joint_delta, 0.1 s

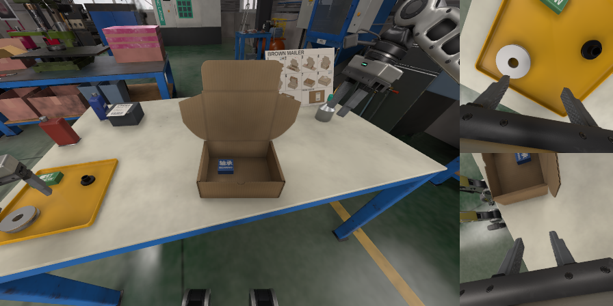R joints 90 45 -63 62 97 -109 -68, 529 -306 249, -3 34 -94, 100 0 -3, 45. L joints 58 95 -66 94 92 -82 34, 333 544 88, 0 0 -100, 57 -82 0, 89. Torso joints 338. Base. Head 0 43. Camera 123 0 450, 73 0 -68, 0 -100 0

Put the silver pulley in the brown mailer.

R500500500500500500500501 L485516490423523519432500 E501500
